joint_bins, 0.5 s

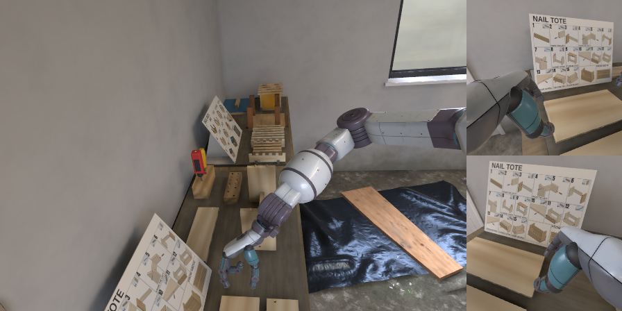R joints 75 53 -87 101 47 -35 73, 718 -153 901, -1 44 -90, 100 0 -1, 39, tips 22 17 154, 22 98 155, 8 55 93. L joints 30 28 -13 98 50 -62 25, 720 181 900, 0 -57 -82, -100 2 -1, 38, tips 21 -18 153, 22 -98 155, 8 -54 93. Torso joints 546. Base. Camera 594 457 1704, 14 -86 -49, -99 -11 -9

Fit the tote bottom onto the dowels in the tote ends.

119 124 127 118 121 138 128 82 128 128 128 128 128 128 128 128 128 124 125 126 118 128 139 119 82 128 128 128 128 128 128 128 128 128 128 128 128 128
